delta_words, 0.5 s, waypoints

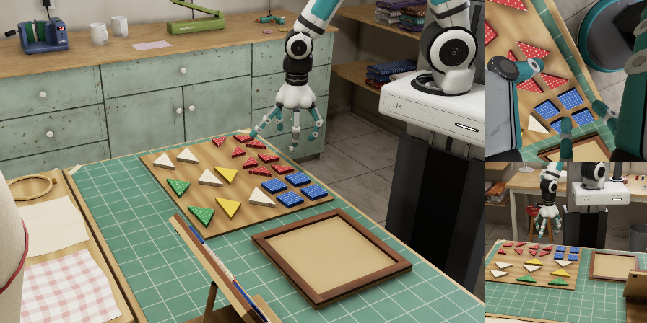R 145 611 1321, 0 100 0, 57 0 -82, 87, tips 0 -58 147, 113 -37 129, 28 39 147, -28 39 147, -112 -36 130. Base. Camera 727, 0 47 88, 100 -1 0

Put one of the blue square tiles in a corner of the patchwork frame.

R right 11 down 47 near 72 cw 5 close 18t500513499i500500500m495492499r505492498l500500500 B500500500
